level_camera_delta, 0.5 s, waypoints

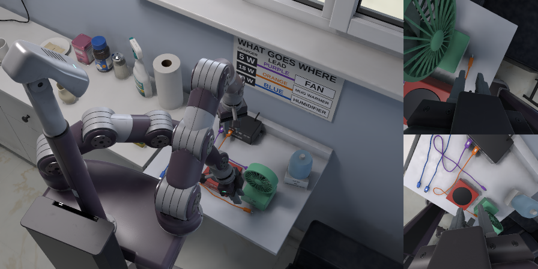R 71 1310 997, 1 100 0, 95 -1 30, 30. L 95 1488 820, 35 93 -12, -31 0 -95, 25. Base. Camera 1575, -2 80 59, 100 2 0

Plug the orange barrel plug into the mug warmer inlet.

R500500500500500500500 L524515491498513495500 B500500500
